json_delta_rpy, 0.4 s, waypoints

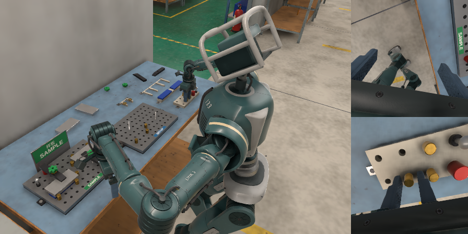R 334 -481 35, -1 -1 -100, -22 -98 1, 28. L 373 349 195, 0 0 -100, 72 -70 0, 110. Base. Camera -1 888 941, 23 -77 -60, -95 -31 5

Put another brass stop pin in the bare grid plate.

{"right": {"position": {"x": 0.2, "y": 0.1, "z": 0.4}, "rotation": {"roll": 0.2, "pitch": -0.7, "yaw": -0.1}, "grip": 0.00}, "left": {"position": {"x": -0.1, "y": -0.1, "z": -0.3}, "rotation": {"roll": -0.1, "pitch": 0.1, "yaw": -0.1}}, "base": {"forward": -0.4, "left": -0.3, "turn_left": 0.0}}
